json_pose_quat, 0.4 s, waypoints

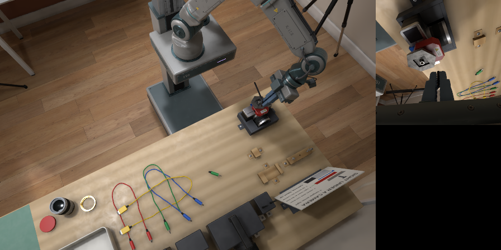R 537 86 1009, -7 -48 -88, 96 -28 7, 4. Base. Camera 820 -374 1841, -37 17 -91, 46 89 -2
{"arm": {"position": [0.537, 0.086, 1.009], "rotation": [0.175, 0.779, 0.575, -0.176], "gripper": 0.004}, "base": [0.000, 0.000, 0.000]}

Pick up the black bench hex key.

{"arm": {"position": [0.511, 0.101, 0.994], "rotation": [0.187, 0.741, 0.603, -0.230], "gripper": 0.000}}
